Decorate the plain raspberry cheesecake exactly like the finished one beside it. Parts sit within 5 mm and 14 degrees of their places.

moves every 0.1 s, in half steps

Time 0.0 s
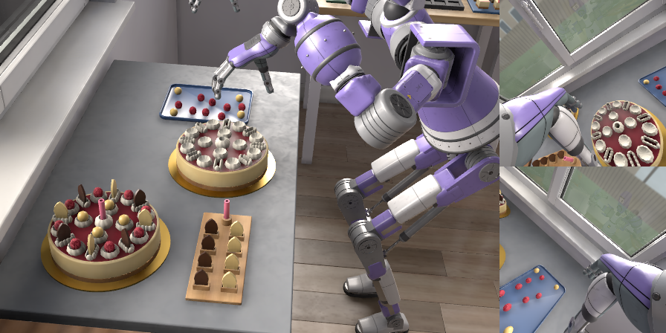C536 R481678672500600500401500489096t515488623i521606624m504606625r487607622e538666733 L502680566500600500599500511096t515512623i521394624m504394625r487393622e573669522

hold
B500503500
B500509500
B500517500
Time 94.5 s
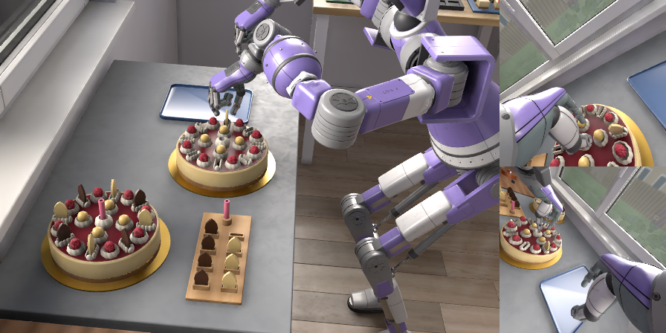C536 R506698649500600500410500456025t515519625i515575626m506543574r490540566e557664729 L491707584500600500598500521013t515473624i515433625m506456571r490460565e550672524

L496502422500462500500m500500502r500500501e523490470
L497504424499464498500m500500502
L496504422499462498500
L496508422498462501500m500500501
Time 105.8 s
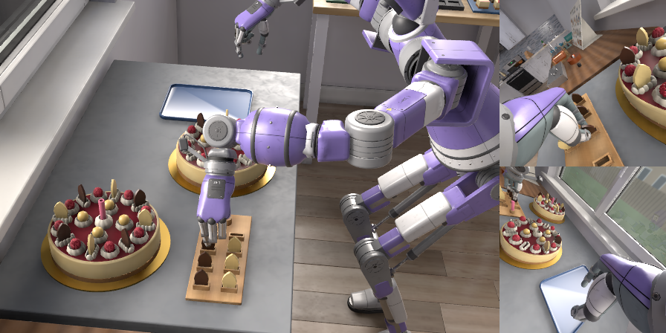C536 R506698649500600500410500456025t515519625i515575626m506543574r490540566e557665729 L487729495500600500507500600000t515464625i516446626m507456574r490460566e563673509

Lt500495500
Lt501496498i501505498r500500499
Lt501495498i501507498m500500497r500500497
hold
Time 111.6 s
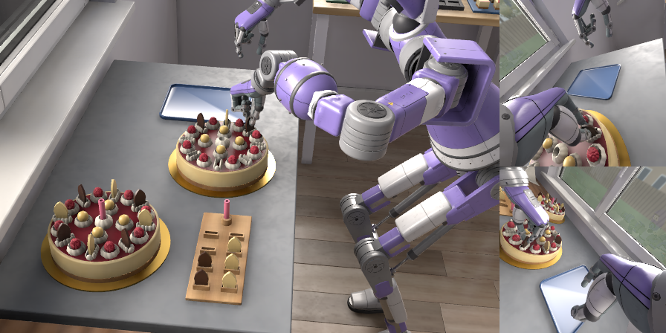C536 R506698649500600500410500456025t515519625i515575626m506543574r490540566e557665729 L506716592501600500570499428000t516463624i517447626m507456567r490459560e562669511

L500500500i500505499
L500502500t500498499i500502499
Lt500501500i501500500
Lt500501500i500499500
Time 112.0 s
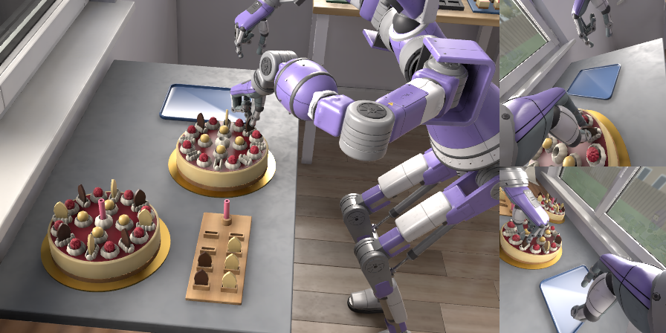C536 R506698649500600500410500456025t515519625i515575626m506543574r490540566e557665729 L506716592500600500570500428000t515466625i517449626m507456567r490459560e562670511

Lt501500500i500496500
L500496500t500501500i499493501
L501472497500496500500t500503500i499493500
L499450492500492500500t500509499i498483499m500500503r500501503
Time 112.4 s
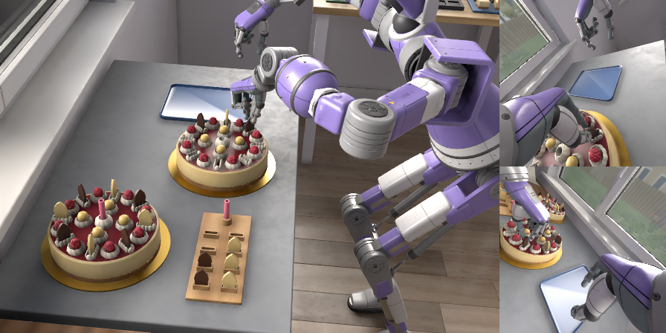C536 R506698649500600500410500456025t515519625i515575626m506543574r490540566e557665729 L506712592500600500571500430003t515468625i516444626m507456567r490459560e562669511

L498456473500480500500i498484500m500500505r500501504
L497476454500468500500t500504500i499492500m500500502r500501504e526482479
L497490446500464500500i500499500m499500502r500500503e531490475
L496496444500464500500m499500502e531492480
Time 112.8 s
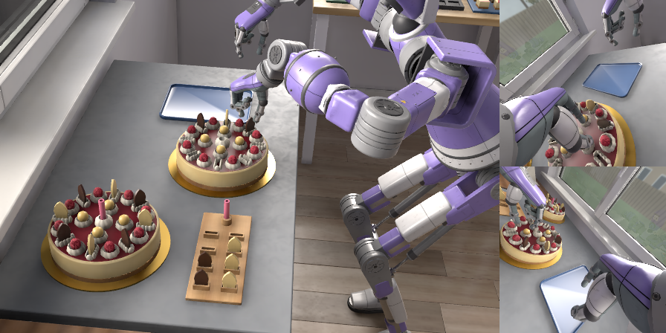C536 R506698649500600500410500456025t515519625i515575626m506543574r490540566e557665729 L506707582500600500585500448014t515474624i515433626m506456571r490460565e567665507

L496498444500462500500e529496480
L498500443498462501500m500500502r500500501
L496502444498462501500
L496502444500462500500
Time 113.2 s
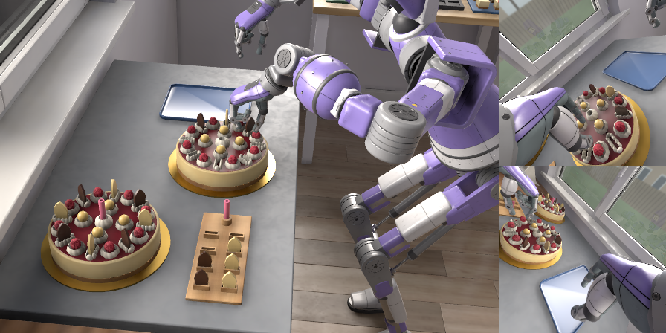C536 R506698649500600500410500456025t515519625i515575626m506543574r490540566e557665729 L505707569500600500597500475014t515474625i515433626m506457574r490460566e573665503

L496502444500462500500m500500501
L498504443498462501500
L497504446497464499500
L497504446499464498500
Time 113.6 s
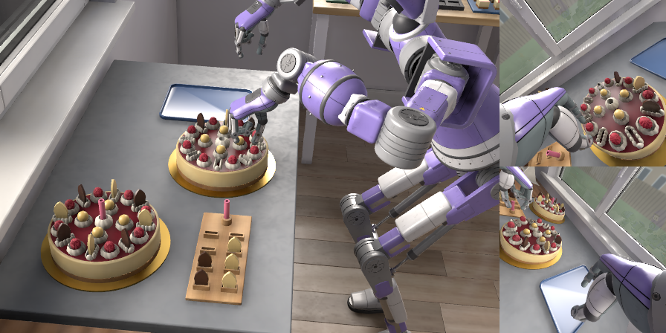C536 R506698650500600500410500456025t515519625i515575626m506543574r490540566e557665729 L504708556500600500600500504014t515474625i515433626m506457574r490460566e578666500

L496506444500462500500e515496494
L496506444498462501500
L497504446498464501500
L497506446500464500500
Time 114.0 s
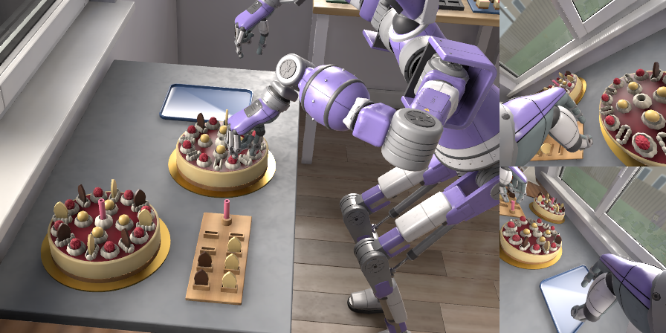C536 R506698650500600500410500456025t515519625i515575626m506543574r490540566e557665729 L503709544500600500595500532014t515474625i515433626m506457574r490460566e581666499

L498508443500462500500
L498508443500462500500
L497508446498464501500
L497508446497464499500
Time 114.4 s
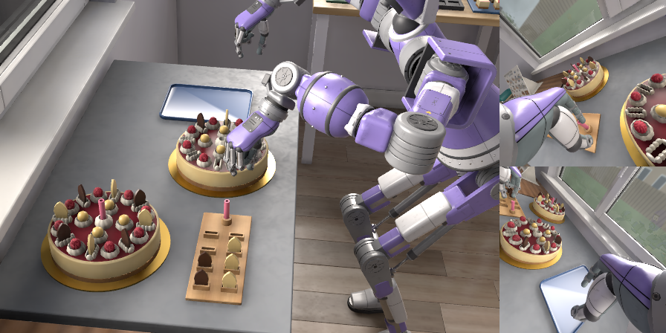C536 R506698649500600500410500456025t515519625i515575626m506543574r490540566e557665729 L503711532500600500582500558014t515474625i515433626m506457574r490460566e582667498

L496508444499462498500
L497508446500462500500e497498499
L497510446498462501500e494498502
L497510446498464501500e494500502
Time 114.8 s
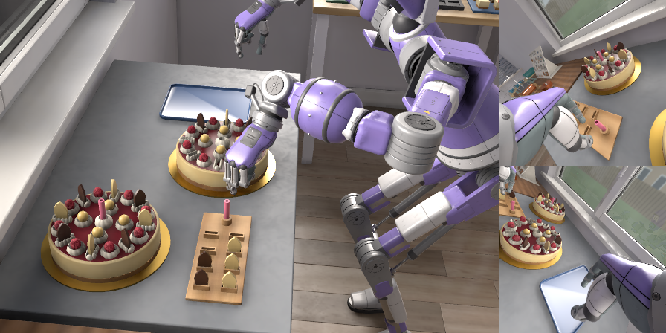C536 R506699649500600500410500456025t515519625i515575626m506543574r490540566e557665729 L502713519500600500561500579014t515474625i515433626m506457574r490460566e582668498

L497512446500464500500e493502503
L497510446500462500500e493500503
L497512446498462501500
L496514444498462501500
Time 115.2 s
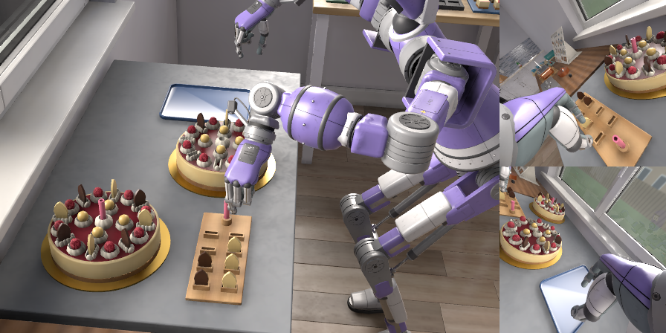C536 R506698650500600500410500456025t515519625i515575626m506543574r490540566e557665729 L501716507500600500536500593014t515474625i515433626m506457574r490460566e580668499

L496518444500462500500
L497520448500464500500
L499522458497470499500
L498524467497474499500
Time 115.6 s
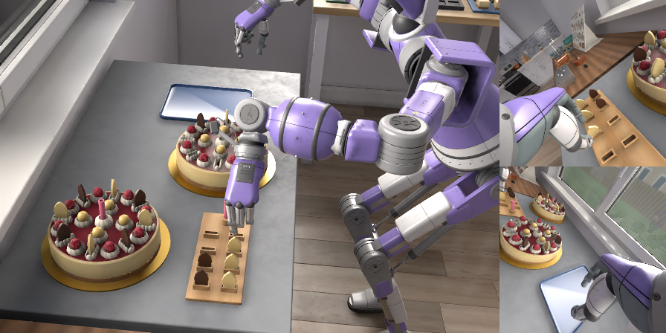C536 R506698649500600500410500456025t515519625i515575626m506543574r490540566e557665729 L500720496500600500511500599014t515474625i515433626m506457574r490460566e577670500

L497516482500486500500
hold
hold
hold
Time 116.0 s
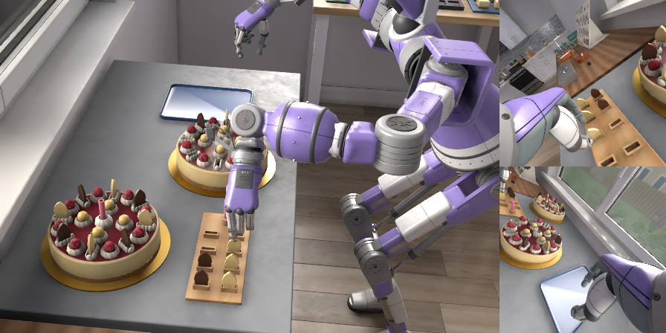C536 R506698650500600500410500456025t515519625i515575626m506543574r490540566e557665729 L500722495500600500508500600014t515474625i515433626m506457574r490460566e575671501

L502514499t500497500i500504500
L501528497t500495500i500506500
L501532497t500495500i500506500
L499526498t499495500i500506500
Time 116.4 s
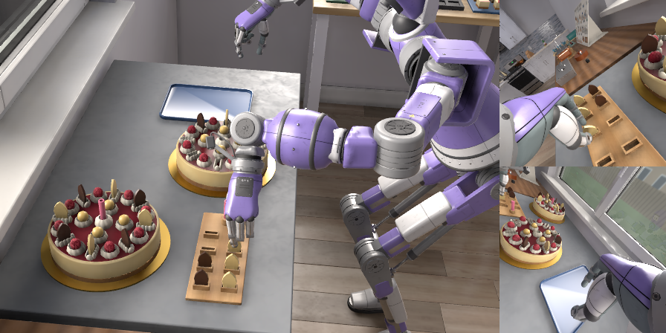C536 R506698649500600500410500456025t515519625i515575626m506543574r490540566e557665729 L500727495500600500508500600006t515469625i516439626m506457574r490460566e576672501

L500518500t500495500i501506500
L500510500t500495500i501506500
Lt500495500i501507500
L500502500t500495500i501506500
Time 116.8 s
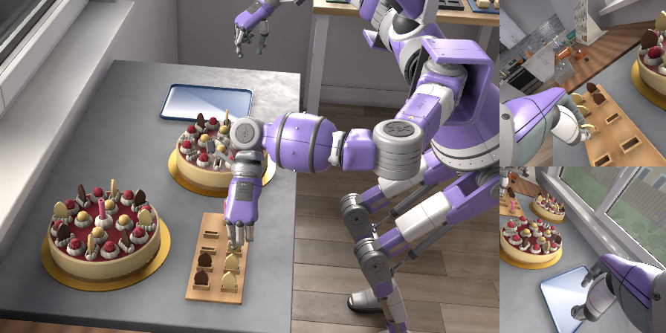C536 R506698649500600500410500456025t515519625i515575626m506543574r490540566e557665729 L500729494500600500508500600000t515463625i516445626m506457574r490460566e576674501

Lt500495500
Lt500496498i500506498m500500499r500500499
Lt500494498i500506498m500500497r500500497
L500498500
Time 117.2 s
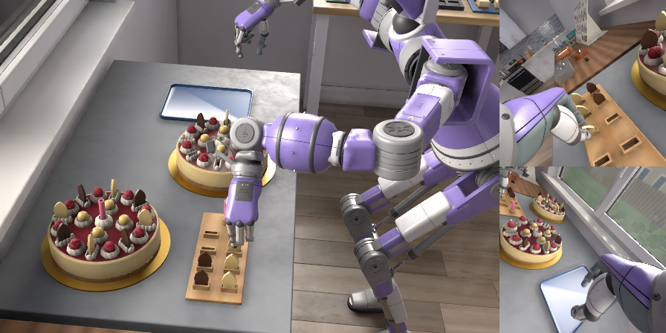C536 R506698649500600500410500456025t515519625i515575626m506543574r490540566e557665729 L500729494500600500508500600000t515464625i517448626m506457572r490460564e576674501

L500484500i501503499m500500497r500500497e496488501
L498464505t501493498m500500497r500500497e496482501
Re503498501 L493442520500498500500e488478509
L485430540m500500497r500499498e478474515
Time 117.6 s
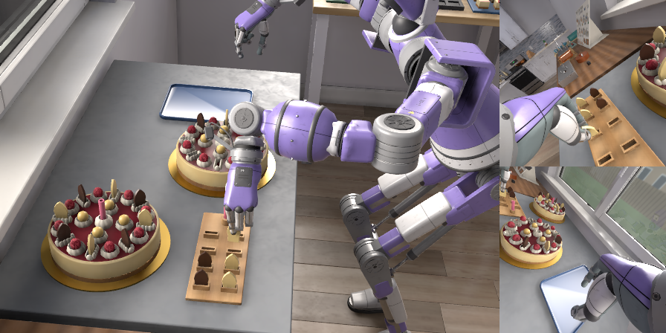C536 R506698649500600500410500456025t515519625i515575626m506543574r490540566e557665729 L499719497500600500507500600000t515464625i517449626m506457569r490459561e575670502

L475438563500498500500e464472524
L470454580
L466462590500496500500
L465472593e443476552
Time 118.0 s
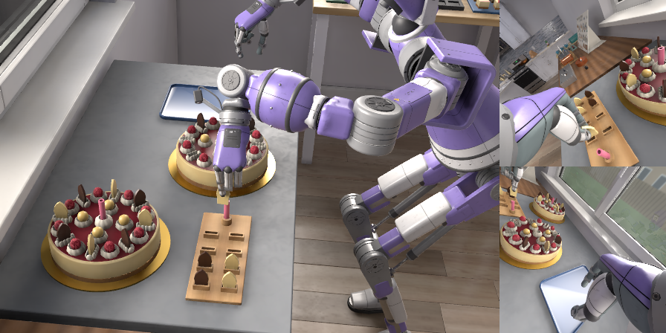C536 R506698650500600500410500456025t515519625i515575626m506543574r490540566e557665729 L493710515500600500505500600000t515464625i517449626m506457567r490459560e565665509

L463480595499498498500e444462560
L462482596500498500500e443448571
L462486598500496500500e452448576
L464486597e453462580
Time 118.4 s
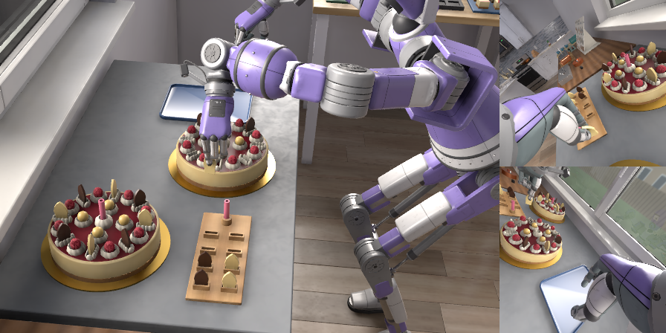C536 R506699650500600500410500456025t515519625i515575626m506543574r490540566e557665729 L484706537500600500503500600000t515464625i517449626m506457567r490459560e552656524

L463488595500498500500e451490580
L463494595500498500500e454506582
L463500595500498500500e457508589
L462502598501498502500
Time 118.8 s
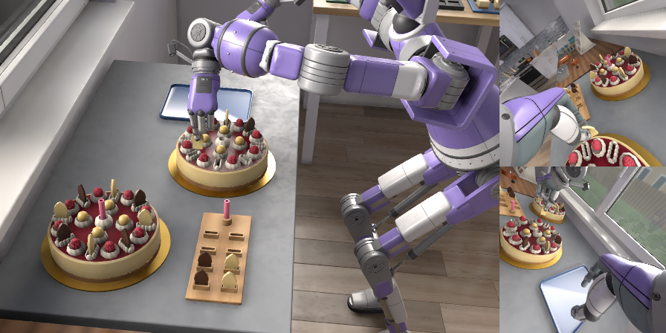C536 R506699649500600500410500456025t515519625i515575626m506543574r490540566e557665729 L476705558501600500501500600000t515464625i517449626m506457567r490459560e542655543

L462506598501496502500
L465512593
L471522577
L478526555
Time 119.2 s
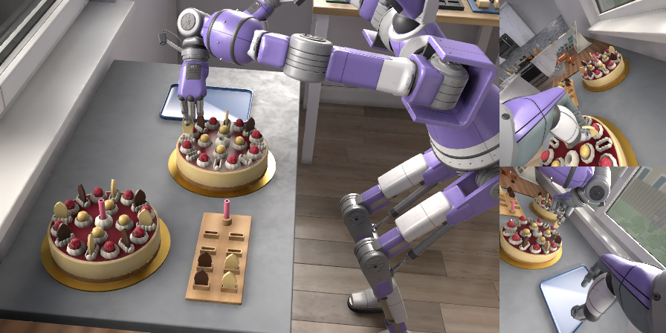C536 R506698650500600500410500456025t515519625i515575626m506543574r490540566e557665729 L469708577500600500499500600000t515464625i517449626m506457567r490459560e536660565

L489518528500498500500
hold
hold
L499500498
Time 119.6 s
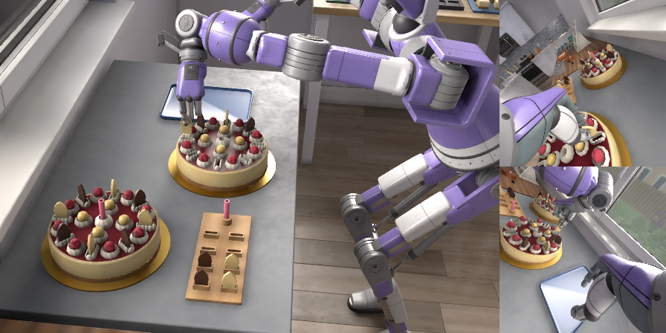C536 R506698649500600500410500456025t515519625i515575626m506543574r490540566e557665729 L468710579501600500498500600000t515464625i517449626m506457567r490459560e536662571

hold
hold
L502504499
L501510497
L499512498500502500500
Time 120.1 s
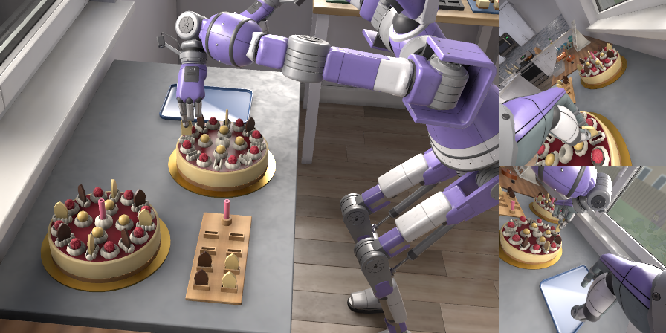C536 R506698649500600500410500456025t515519625i515575626m506543574r490540566e557665729 L468711578500600500499500600000t515464625i517449626m506457567r490459560e536663571

L500512500
L500512500
L500510500
L500510500
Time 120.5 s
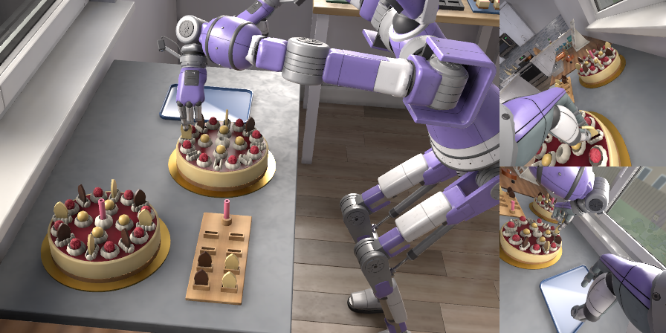C536 R506698650500600500410500456025t515519625i515575626m506543574r490540566e557665729 L468714578500600500499500600000t515464625i517449626m506457567r490459560e535664570

L500512500
L499512498
L501510497
hold
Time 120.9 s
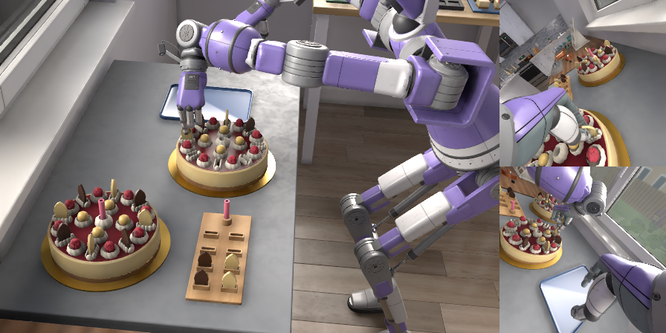C536 R506698650500600500410500456025t515519625i515575626m506543574r490540566e557665729 L469716578500600500499500600000t515464625i517449626m506457567r490459560e535665569

L500502500
hold
Lt502493498i500502499
Lt502494498
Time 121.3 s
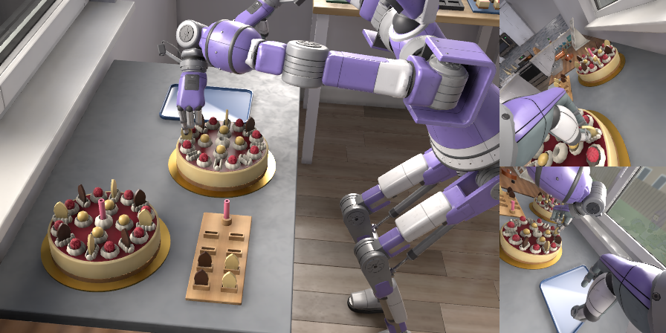C536 R506698650500600500410500456025t515519625i515575626m506543574r490540566e557665729 L469716578500600500499500600000t515464625i517449625m506457567r490459560e535665569

Lt500498500i500501500
L500502500t500501500i500499500
Lt500501500i500498501
Lt500501500i500498501
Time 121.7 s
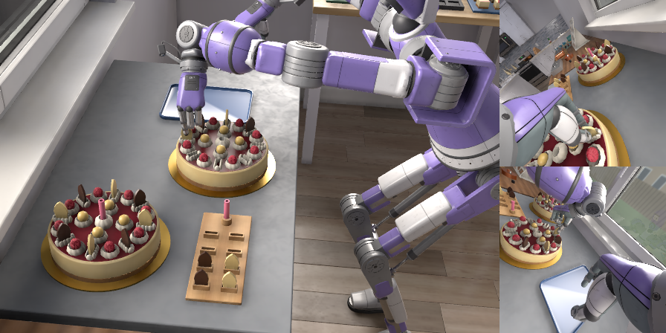C536 R506698649500600500410500456025t515519625i515575626m506543574r490540566e557665729 L469716578500600500499500600000t515466625i517448626m506457567r490459560e535665569

Lt500502500i500497501
L499496498t500505499i499494500m500500501r500500501
L500472496t500509499i498484501m500500504r500501503
L504450488t500509500i498486500m500500505r500501504
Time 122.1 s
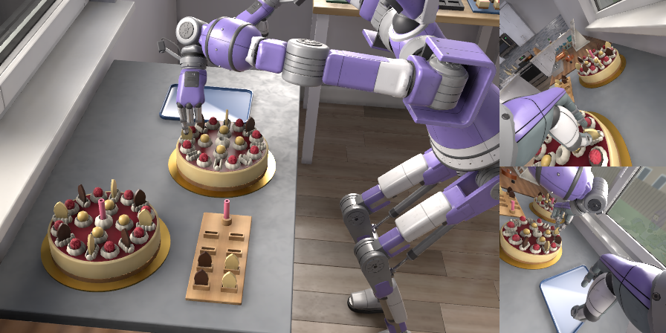C536 R506698650500600500410500456025t515519625i515575626m506543574r490540566e557665729 L469712577500600500499500600010t515473625i516438627m506457570r490459562e535664569

L515456454t500504500i498489499m500500505r500501504
L526474417500502500500t500499500i499497498m500500502
L532490398i500500499m500500502r500500502e529470384
L533498395500502500500e537468394
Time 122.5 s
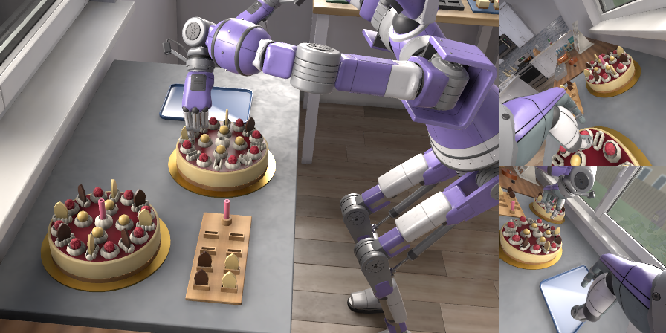C536 R506698649500600500410500456025t515519625i515575626m506543574r490540566e557665729 L474707559500600500501500600014t515474625i515433625m506457574r490460566e539658551

L534504397500502500500e538478404
L533508402e540490414
L534508397499502498500
L532508398499504498500
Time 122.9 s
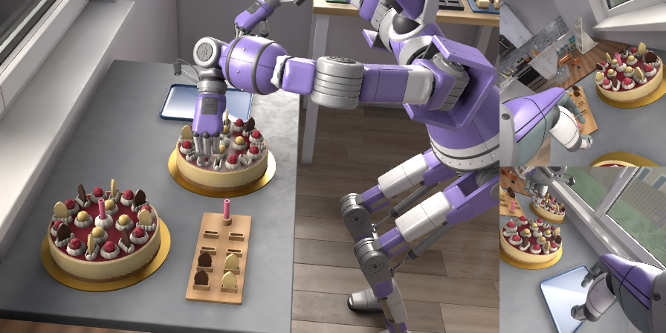C536 R506698649500600500410500456025t515519625i515575626m506543574r490540566e557665729 L482709537500600500502500600014t515474625i515433626m506457574r490460566e548655531

L532510398
L533514402500502500500e549504437
L533516400500502500500
L532514398500502500500
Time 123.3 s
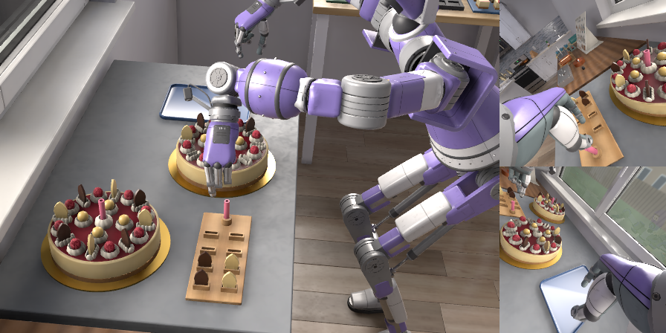C536 R506698650500600500410500456025t515519625i515575626m506543574r490540566e557665729 L489712515500600500504500600014t515474625i515433626m506457574r490460566e559657516

L533516400500502500500
L531520403500502500500
L533524400500502500500
L531528403500502500500
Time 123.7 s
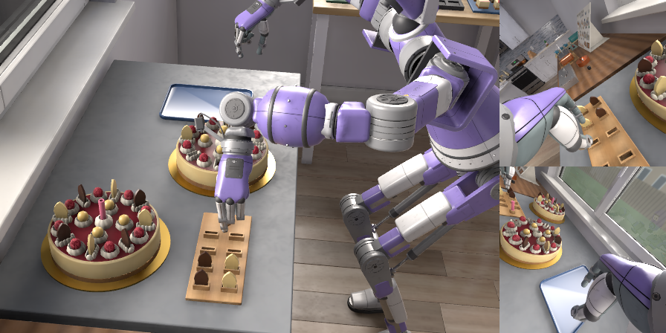C536 R506698649500600500410500456025t515519625i515575626m506543574r490540566e557665729 L496717493500600500506500600014t515474625i515433626m506457574r490460566e571661505

L525532424500502500500
L519532444
L510518470
L503506490
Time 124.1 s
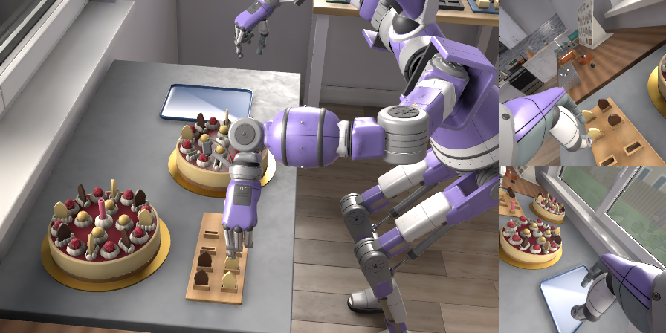C536 R506698649500600500410500456025t515519625i515575626m506543574r490540566e557665729 L500722482500600500507500600014t515474625i515433626m506457574r490460566e577665501

hold
hold
L498514501t500497500i500503500
L498528501t500494500i500505500e495500504
L497530499i500506500e494502502
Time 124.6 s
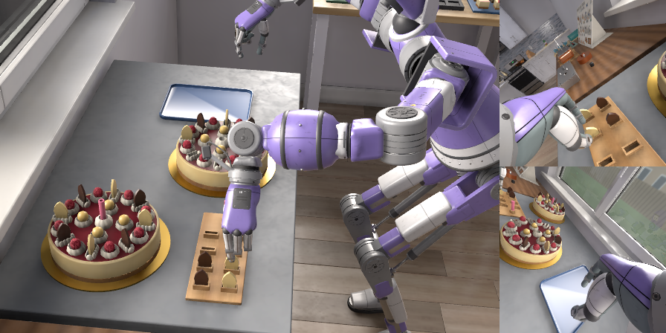C536 R506698649500600500410500456025t515519625i515575626m506543574r490540566e557665729 L499725482500600500507500600010t515471625i515435626m506457574r490460566e576665501

L498526501t500495500i500506500
L500518500t500495500i500506500
L500510500t500495500i501506500
L500504500t500495500i501506500
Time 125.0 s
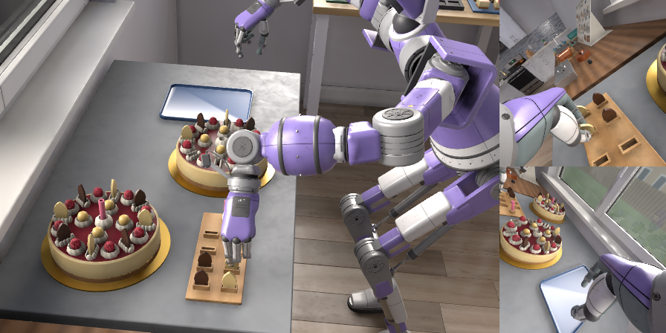C536 R506698649500600500410500456025t515519625i515575626m506543574r490540566e557665729 L499729482500600500507500600000t515464625i516443626m506457574r490460566e575667502

Lt500495500i501506500
Lt500494500
Lt501496498i501505498m500500499r500500499
Lt501495497i501507497m500500497r500500497
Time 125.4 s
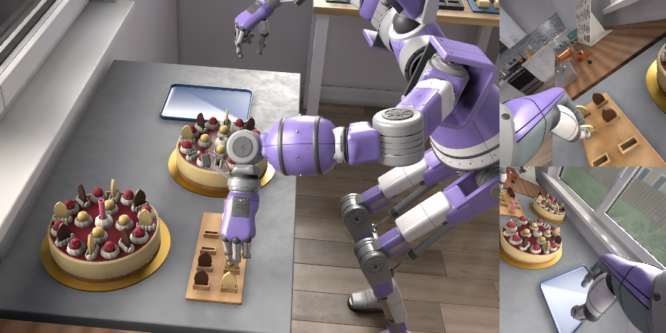C536 R506698650500600500410500456025t515519625i515575626m506543574r490540566e557665729 L499729482500600500507500600000t515462625i516445626m506457574r490460566e575667502

L500498500
L500482500i501505498m500500497r500500497
L501462504m500500497r500500497
L502440523
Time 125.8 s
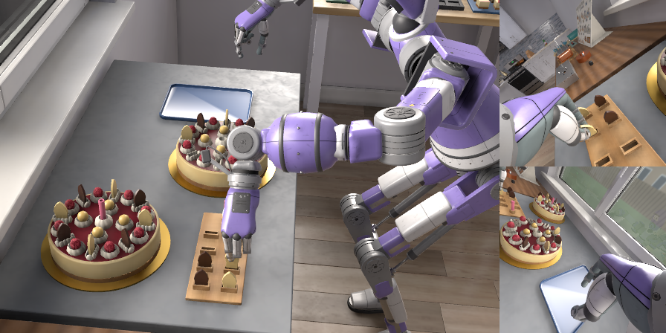C536 R506698649500600500410500456025t515519625i515575626m506543574r490540566e557665729 L499725483500600500507500600000t515462624i517446626m506457570r490460562e576665501

L505430547t500495499m500500497r500499498
L511438573500498500500e500468506
L513452591
L514464599499498498500
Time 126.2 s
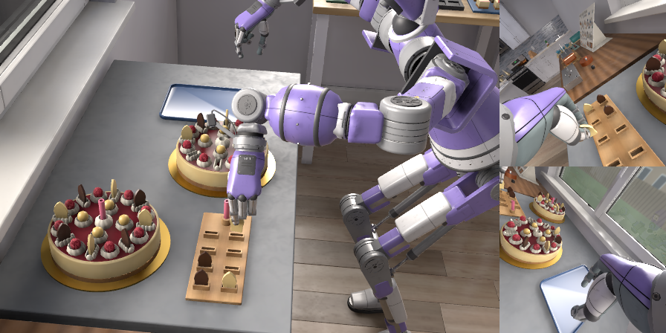C536 R506699650500600500410500456025t515519625i515575626m506543574r490540566e557665729 L501712497500600500506500600000t515462624i517446626m506456567r490459560e576660502

L513472602499496498500
L514480604
L514484606502498499500e466478528
L515488608502496499500
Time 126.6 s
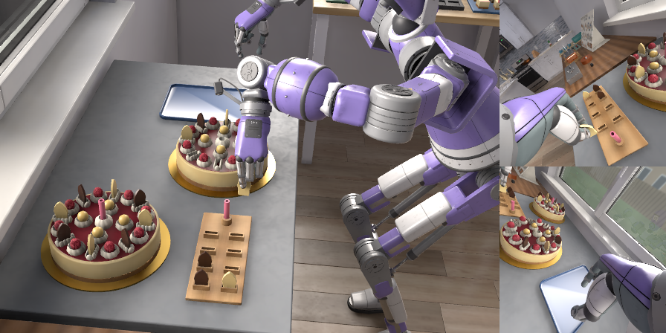C536 R506698649500600500410500456025t515519625i515575626m506543574r490540566e557665729 L504707520499600499504501600000t515462624i517446626m506456567r490459560e570656507

L516490609e458470542
L516494609501498497500e455464551
L515494608502498499500e458456559
L515498608502496499500e457464561
